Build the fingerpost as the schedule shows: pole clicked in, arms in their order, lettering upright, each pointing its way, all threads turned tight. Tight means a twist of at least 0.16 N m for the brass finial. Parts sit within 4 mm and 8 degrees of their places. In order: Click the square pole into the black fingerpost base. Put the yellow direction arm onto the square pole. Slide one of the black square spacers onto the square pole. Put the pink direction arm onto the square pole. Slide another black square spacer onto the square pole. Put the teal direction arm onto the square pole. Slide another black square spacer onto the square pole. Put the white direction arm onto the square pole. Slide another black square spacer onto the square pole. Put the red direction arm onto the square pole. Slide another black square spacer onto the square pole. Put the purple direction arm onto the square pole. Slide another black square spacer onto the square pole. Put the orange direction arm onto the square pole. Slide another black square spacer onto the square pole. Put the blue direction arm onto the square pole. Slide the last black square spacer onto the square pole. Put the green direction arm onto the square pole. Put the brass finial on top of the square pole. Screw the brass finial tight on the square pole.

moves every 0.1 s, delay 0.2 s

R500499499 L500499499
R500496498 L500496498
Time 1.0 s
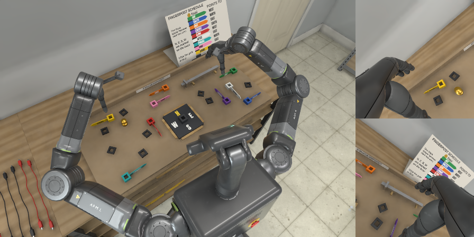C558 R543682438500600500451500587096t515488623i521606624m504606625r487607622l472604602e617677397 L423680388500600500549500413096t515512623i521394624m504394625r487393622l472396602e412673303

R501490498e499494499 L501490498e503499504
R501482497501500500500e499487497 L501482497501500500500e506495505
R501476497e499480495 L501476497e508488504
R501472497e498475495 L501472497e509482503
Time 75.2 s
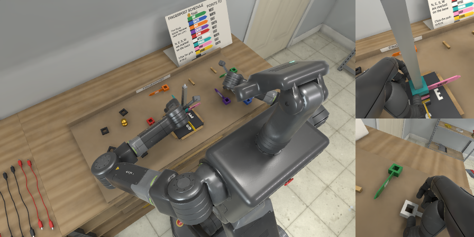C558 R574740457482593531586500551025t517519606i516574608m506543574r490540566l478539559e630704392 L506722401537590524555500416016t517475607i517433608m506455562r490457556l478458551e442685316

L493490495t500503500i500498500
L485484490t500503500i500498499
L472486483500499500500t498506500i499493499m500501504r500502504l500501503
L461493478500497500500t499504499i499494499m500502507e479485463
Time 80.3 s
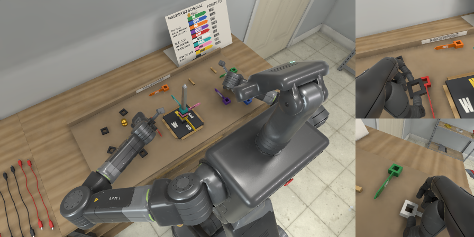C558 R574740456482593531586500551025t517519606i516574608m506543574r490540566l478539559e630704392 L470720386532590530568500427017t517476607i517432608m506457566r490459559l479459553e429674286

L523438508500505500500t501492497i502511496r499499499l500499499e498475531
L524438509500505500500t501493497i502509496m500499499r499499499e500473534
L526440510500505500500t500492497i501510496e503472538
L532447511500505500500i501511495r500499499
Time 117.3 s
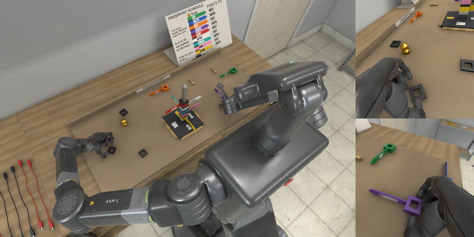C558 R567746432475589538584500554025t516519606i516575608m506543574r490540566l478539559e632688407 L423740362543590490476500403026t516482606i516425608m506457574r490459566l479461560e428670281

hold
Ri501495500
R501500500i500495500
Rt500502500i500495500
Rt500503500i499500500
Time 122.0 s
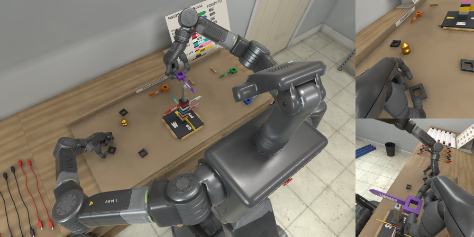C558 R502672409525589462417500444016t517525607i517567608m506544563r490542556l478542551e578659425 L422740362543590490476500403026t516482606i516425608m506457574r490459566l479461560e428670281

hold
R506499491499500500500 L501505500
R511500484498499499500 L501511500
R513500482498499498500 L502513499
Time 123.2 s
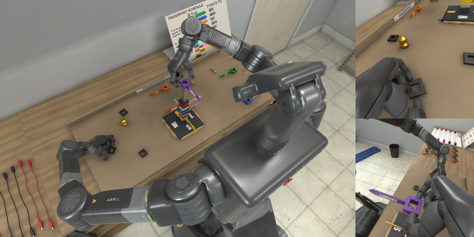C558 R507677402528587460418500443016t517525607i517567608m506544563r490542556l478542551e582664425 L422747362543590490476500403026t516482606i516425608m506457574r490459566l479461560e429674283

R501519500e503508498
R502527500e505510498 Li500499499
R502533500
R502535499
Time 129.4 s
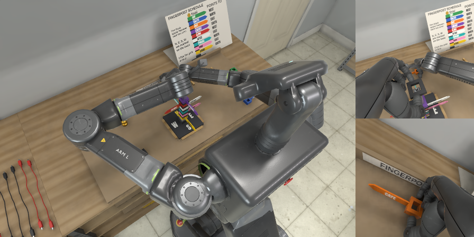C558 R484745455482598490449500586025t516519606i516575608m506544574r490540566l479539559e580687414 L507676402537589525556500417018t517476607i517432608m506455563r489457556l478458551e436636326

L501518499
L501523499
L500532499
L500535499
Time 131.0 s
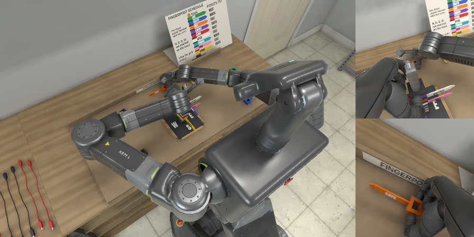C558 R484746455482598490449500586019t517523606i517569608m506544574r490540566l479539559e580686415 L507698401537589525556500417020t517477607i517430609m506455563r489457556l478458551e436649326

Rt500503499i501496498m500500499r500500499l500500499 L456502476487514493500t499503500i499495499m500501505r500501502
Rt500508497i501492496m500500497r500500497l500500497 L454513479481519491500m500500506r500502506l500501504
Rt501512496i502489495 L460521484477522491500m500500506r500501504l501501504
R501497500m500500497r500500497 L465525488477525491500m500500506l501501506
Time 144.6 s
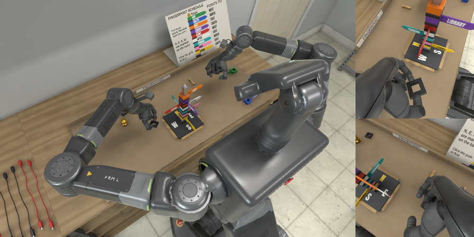C558 R546699429491583445440540570025t516519606i517575608m506543574r490540566l479539559e641655415 L476704374536582456483459410017t517476607i517432608m506456564r490459557l478459552e425648300

R542526499500536499500 L527446524506468502500t501490496i502511495r499499499
R539525499500534499500 L530456524518470507500t500489496i502512495
R538524499500533500500 L532468524526473510500t501491497i502510496r500499500
R540525498500534500500 L531484522525480510500
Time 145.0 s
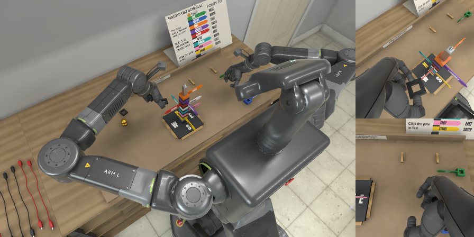C558 R563710429464582456483540590025t516519606i517575608m506543574r490540566l479539559e659649401 L487680385550584478525462411017t517476607i517432608m506455563r490458556l478458551e427633305

R541526498501536499500 L525497518519487508500t501490496i502511495
R540528498504537497500 L513502510511493505500t501489496i502512495
R538529497509537493500 L503501504t500491496i501510496
R532529496516535487500 L498500500t500495498i501506498
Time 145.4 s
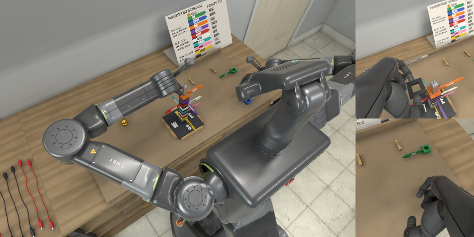C558 R579721429448583478527540588025t516519606i517575608m506543574r490540566l479539559e666642392 L499672395538590520554496416017t517476607i517432608m506455563r490457556l478458551e432625314

R524529496521532483500 Lt500496498e502495500
R513528497519526484500
R506524499513518487500e469544527
R501513500506510492500
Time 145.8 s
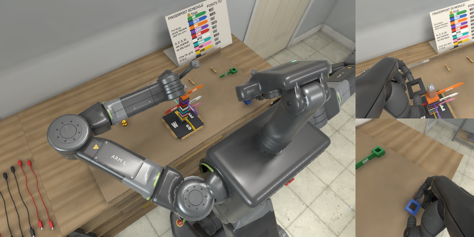C558 R594733430460590518570517569025t516519606i517575608m506543574r490540566l479539559e663649396 L500673396536590525556500417017t517476607i517432608m506455563r490457556l478458551e433625316

hold
R499500498
hold
hold
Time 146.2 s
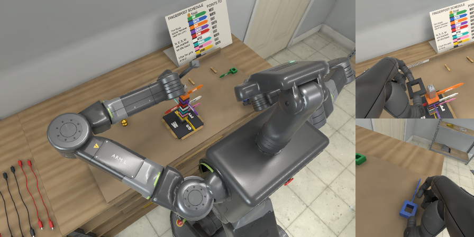C558 R596740430475591534582501557025t516519606i517575608m506543574r490540566l479539559e654661404 L500673397536590524556500417017t517476607i517432608m506455563r490457556l478458551e433624316

hold
R499499500
R498499500 L498499499
hold
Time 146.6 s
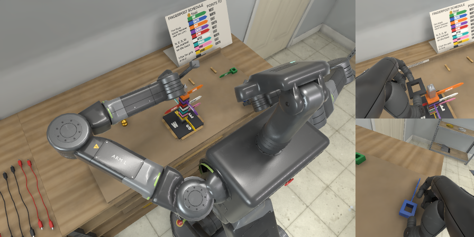C558 R596740430476591534582500557025t516519606i517575608m506543574r490540566l479539559e654661404 L500673397536590524556500417017t517476607i517432608m506455563r490457556l478458551e433624316

L498499499
hold
hold
R499504499 L507500504500499500500
R499509499501501500500 L514500509
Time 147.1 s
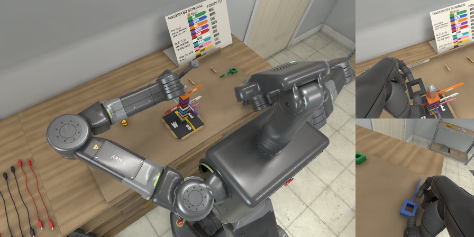C558 R596740430476591534582500557025t516519606i517575608m506543574r490540566l479539559e654661404 L499673397536590524556500417017t517476607i517432608m506455563r490457556l478458551e433624315

R499513499 L517501512499498499500
R500512500 L514501510
R499508500e500507498 L509505505
R499503499 L503509501
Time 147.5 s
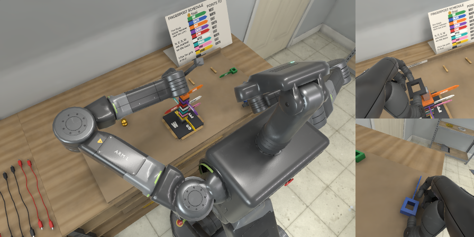C558 R596744430476591535582500557025t516519606i517575608m506543574r490540566l479539559e653663404 L504673400536590524557499418017t517476607i517432608m506455563r490457556l478458551e436624322

R499500498 L500511499
L500511499
L500512499
L500514500
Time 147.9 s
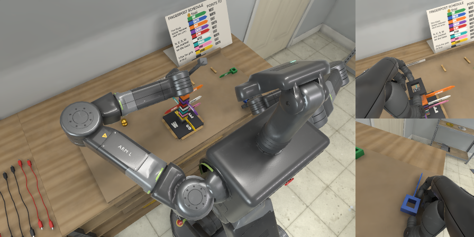C558 R596746430476591535582500557025t516519606i517575608m506543574r490540566l479539559e652665404 L507676401537590524557499418017t517476607i517432608m506455563r490457556l478458551e438626325

L499520499
L499526499e498514503
L499525499e498515503
L499519499e500510503
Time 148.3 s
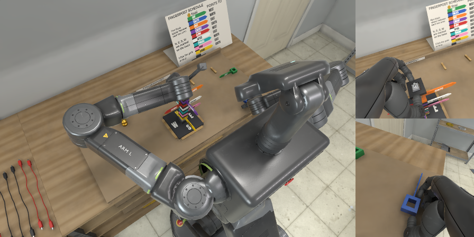C558 R596746430476590535582500557025t516519606i517575608m506543574r490540566l479539559e652665404 L507683402537590524557499418017t517476607i517432608m506455563r490457556l478458551e437630326

L499510499
L499504499
hold
hold
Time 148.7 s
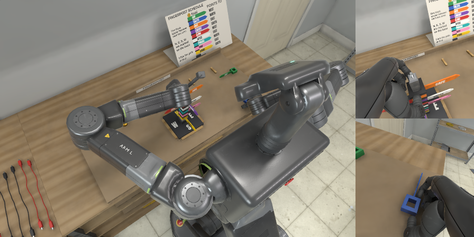C558 R596746430476591535582500557025t516519606i517575608m506543574r490540566l479539559e652666404 L507691401537590524557499418017t517476607i517432608m506455563r490457556l478458551e437635327

R499500500t501502500i500497500 Lt500497498i501505498
Rt501504500i500495500 L499498499t500499500i500502500
R500500499t501504500i500495500 Lt500501500i500499500
Ri500495500 L498497499t500502500i500499500
Ri501495500 L492491495t500502500i500498500
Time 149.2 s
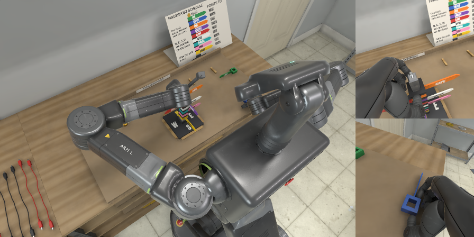C558 R595746430476590535582500557023t517521606i517572608m506543574r490540566l479539559e652666404 L507691401537590524557499418017t517476607i517431608m506455563r490457556l478458551e437634327

R499499499t500502500i501495500 L484485490t500503500i500498500
Rt499499500i500499500 L469488487499500501500t499505500i499494500m500501503r500501502l500501501
Rt500504499i501496498m500500499r500500499l500500499 L456499488497499504500t499503499i499495499m500500506r500500504l500500503e484494466
Rt500508497i501492496m500500497r500500497l500500497 L449516497495498507500t499502500m500500506r500501504l500501504e489500476
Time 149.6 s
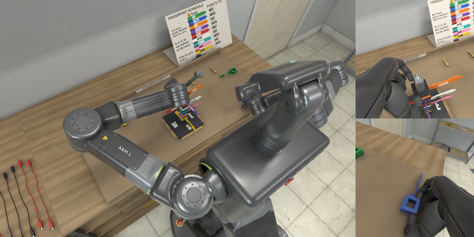C558 R596746430476590535582500557018t517523606i517567608m506543574r490540566l479539559e652666404 L504688400537590524557499418021t517478607i517429608m506455563r490457556l478458551e435633324

R499497500t501512497i502489495 L449528508494497509500m500500506r500502506l501502506e495505490
R499487501t501510497m500500497r500500497 L449535515493496510500m500501505r500502505
R497476500498498502500t501512496i502487495m500500497r500500497l501501498 L449537516492496510500m500501504r500501504l500500502
R487464498491491511500m500500497l501501498 L449536515492496510500m500500503r500500502l500500502
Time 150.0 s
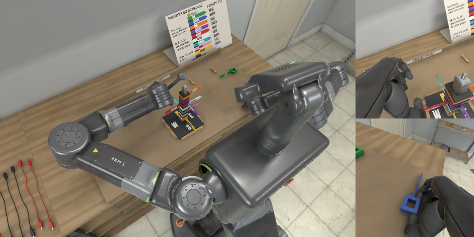C558 R595746430476590535582500557016t517524606i517567608m506543572r490540564l479539557e653666404 L484693399528594520559499420027t516482607i516424608m506456569r490458561l478460555e430633314

R476458494483483520500m500500497r500500497l501501498 L449537513493496510500r500500502e503510510
R465454492480477521500m500500497r500501497l500500498 L449536513493496510500
R458452491482474517500 L449536514493496510500
R454453490488472510500m500500497r500501497l500500498 L449539515492496510500
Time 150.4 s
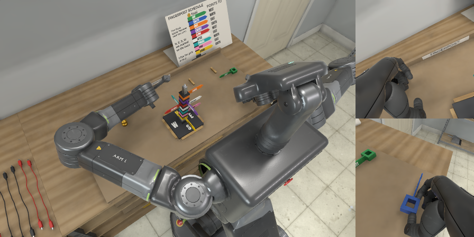C558 R590734429460589520574518565016t517525607i517567608m506544568r490540561l479540555e660654399 L463709405514598510564498423027t516482607i516424608m506456574r490459565l478461559e431638317

R453451490495472504500 L449538515492496510500
R453452489499472501500 L454539514492496510500e514520525
R453453488500472501500m500501498r500501499l500501499 L461539512493496509500e516521525
R453453488500472501500 L474536508495497507500e515521520
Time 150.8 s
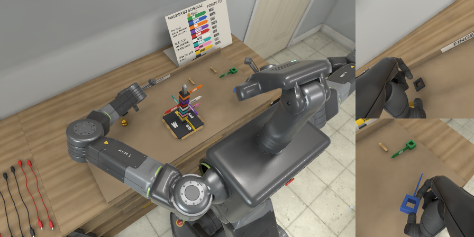C558 R572715424446583487542540581016t517525607i517567608m506544565r490541557l479540552e663646397 L442724411501600499568499427027t516482607i516424608m506456574r490460566l478461559e434644324

R453452488500472500500 L486528504497498505500e512519514
R452452487500472500500r500501499l500501499 L495517501e508511509
R453453487500473500500
R452454487500473501500
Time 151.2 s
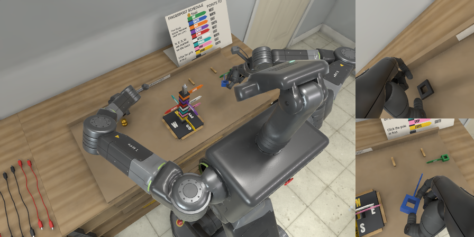C558 R553696419455583467508541591016t517525607i517567608m506545563r490542557l478541551e652652408 L430739414491599490571499430027t516482607i516424608m506456574r490460566l478461559e440652332

R451456486503473502500
R450464483516474506500e449492522 L500499499
R451475481527477512500
R459489482527482514500
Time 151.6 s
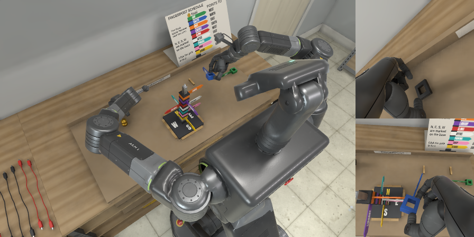C558 R534677413470583453472539588016t517525607i517567608m506545563r490542556l478542551e631652421 L429741414490599490571500430027t516482607i516424608m506456574r490460566l478461559e441653333

R469499486519488512500
R483503492510494507500
hold
hold
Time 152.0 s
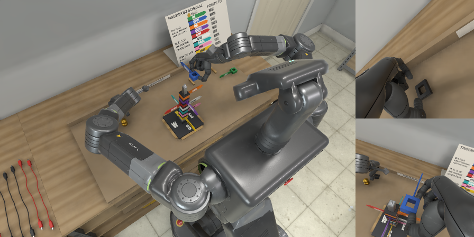C558 R517672408467591474445504584016t517525607i517567608m506545563r490542556l478542551e617652426 L429741414490599490571500430027t516482607i516424608m506456574r490460566l478461559e441653333

hold
R501499499500500501500
hold
hold
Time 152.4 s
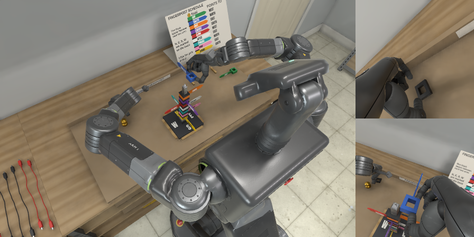C558 R515672408465591476444500583016t517525607i517567608m506545563r490542556l478542551e617653426 L429741414490599490571500430027t516482607i516424608m506456574r490460566l478461559e441653333

hold
hold
L501499499
R501499498
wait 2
R500499499
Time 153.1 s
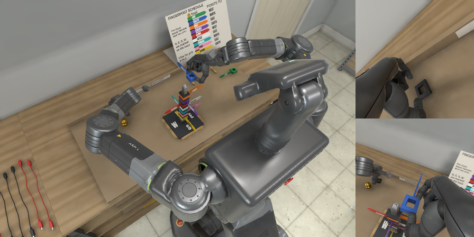C558 R516672408465590476444500583016t517525607i517567608m506545563r490542556l478542551e617653425 L429741414490599490571500430027t516482607i516424608m506456574r490460566l478461559e441653333

L500498499
R496499496 L500502499
R489500491500500501500 L501508499
R484500488 L501513499
R483500489500500501500 L500513499
R488502491500499501500 L500511499
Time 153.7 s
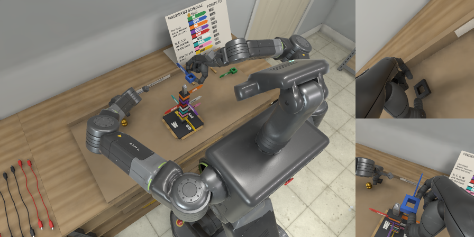C558 R514672406464590476444500583016t517525607i517567608m506545563r490542556l478542551e615654426 L430742414490599490571500430027t516482607i516424608m506456574r490460566l478461559e441654333

R494506494 L501506499
R499510496 L501502499
R500511498
R501511499
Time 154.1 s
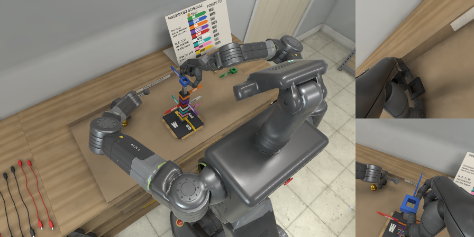C558 R508674403464590475443500582016t517525607i517567608m506545563r490542556l478542551e609655427 L429747414490599490571500430027t516482607i516424608m506456574r490460566l478461559e443658334

R501512500
R500515499
R500519499e504508498
R500520499
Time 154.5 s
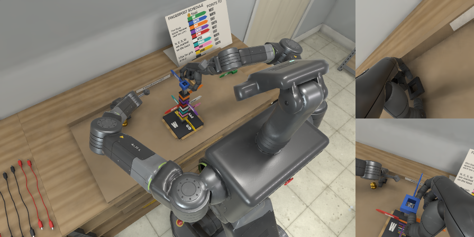C558 R509679403464590475443499582016t517525607i517567608m506545563r490542556l478542551e610658426 L430747414490599490571500430027t516482607i516424607m506456574r490460566l478461559e443658334

R500517499
R500511499500501500500
hold
hold
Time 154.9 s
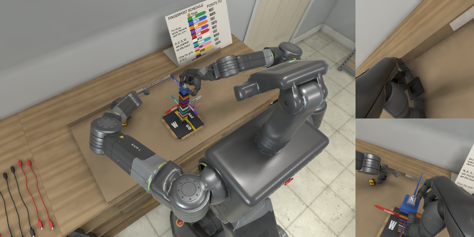C558 R508687403464590475443500582016t517525607i517567608m506545563r490542556l478542551e611662425 L430747414490599490571500430027t516482607i516424607m506456574r490460566l478461559e443658334

hold
Rt500506498i501493497 L500500499t501495499i501505500
R500498499t499500500i500499500 L500501499
Rt500499500i500501500
R501497500t500498500i500502500 Lt500498500i500505500
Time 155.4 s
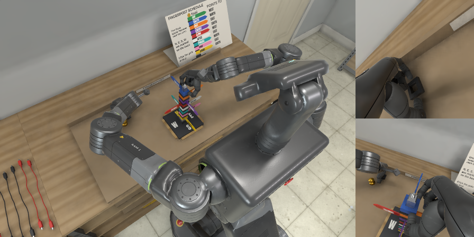C558 R508688403463590476444500583016t517525607i517567608m506545563r490542556l478542551e611663425 L430747414490599490571500430026t516481607i516425607m506456574r490460566l478461559e443658334

R508490504t500497500i500502500
R517483512499500499500t500497500i500503500 Lt499501501i500504501
R529486525493500496500t499494499i499506499m500499504r500500503l500499503 Lt499501500i500502500l501500500
R539495537486500491500t499497499m500498507r500499503 Lt500495498i501506498m500500497r500500498l501500498
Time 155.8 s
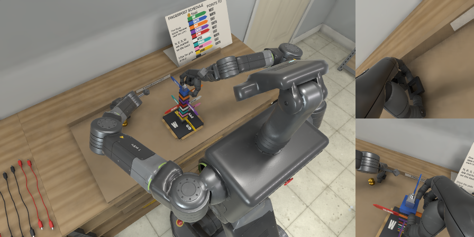C558 R509687404463590476444500583020t517522607i517569609m506545563r490542556l478542551e613662425 L429747415490599490571500430019t517477606i517430607m506456574r490460566l478461559e443658334

R543508547478501485500t500499499m500499509r500498507l501498506 Lt501490497i502510496r500500497
R541517551474501482500t500501500r500499504l501499503 L501498499t502489497i502510496m500500497l501500497
R540522551481501488500m500501504r500499503l500500502 L500490499t502489497i502512496m500500497r500500497
R541522549491501495500r500500502l500500502 L502481501t501488496m500500497r500500497l501500498
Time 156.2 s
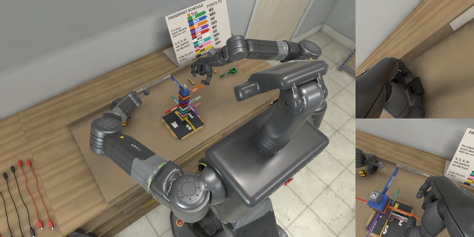C558 R524685417474588460446521581026t516518606i516575608m506543569r490541560l478541554e627656422 L430747414490599490571500430018t516477606i517432607m506456572r490460564l479461558e443658334

R543522548m500500502e528498487 L511478507m500500497l500500498
R544522547501501500500i500499500r500500502 L522483514m500500497r500500497l500500498e510491514
R543522549501502500500r500500502l500500501 L525490517
R542523549l500500501 L520496515m500500497r500499497l500499498
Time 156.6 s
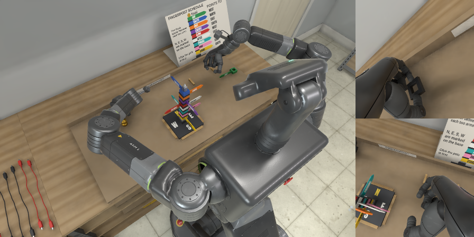C558 R541694437482581444450541576025t516519607i516575608m506544573r490541563l478540557e636656418 L431742416490599490571500430017t517476607i517432608m506456569r490460561l479461555e442655334

R542523550501502500500r500500502 L511505508
R542523549l501499501 L504513502m500500497r500499498l500499498
R541521548501502500500 L500516499
R540522547 L500514499
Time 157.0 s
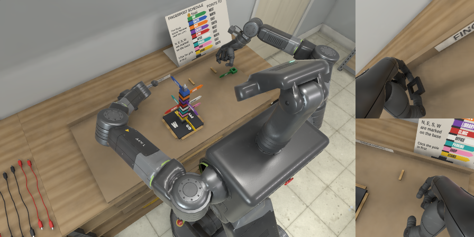C558 R559704458481581445452541577025t516519607i516574608m506543574r490540565l478540559e641657415 L440740422490599490571500430017t517476607i517432608m506456565r490459558l479460553e447655340

R539530544 L500509499m500499499r499499499l500499499
R536538540502501501500 L500506498
R526547527513501508500e499518495
R517553514525501514500e524522479
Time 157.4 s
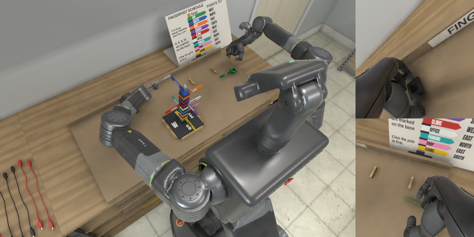C558 R576714478479581445453541578025t516519607i516574608m506543574r490540566l479539559e636661417 L440747422490599490571500430017t517476607i517432608m506456563r490459557l478459551e449659341

R511547503527502514500e531522475
R505535499522502511500e521520480
R501519498513501507500
hold
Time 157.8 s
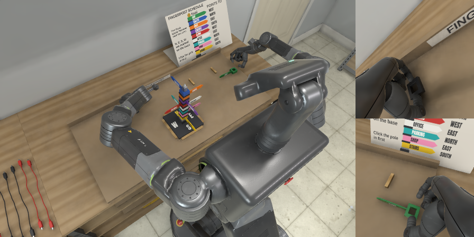C558 R584735487466588467450513586025t516519607i516574608m506543574r490540566l479539559e640669412 L440747422490599490571500430018t517476607i517432608m506455563r490458556l478458551e449660341

hold
R498498498
L499500499
Lt500494498i501506498
